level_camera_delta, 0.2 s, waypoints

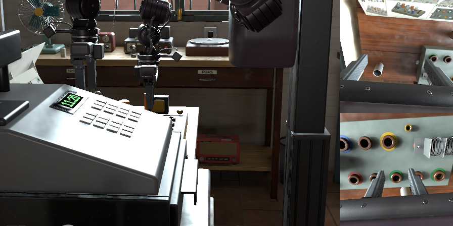R -62 405 1655, 2 100 0, -3 0 -100, 45. L -211 298 1369, 0 100 0, 9 0 100, 110. Base. Camera 561, 0 26 97, 100 0 0

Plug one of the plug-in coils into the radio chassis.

R480500510500518500500 L501500499500500500500 B500500500
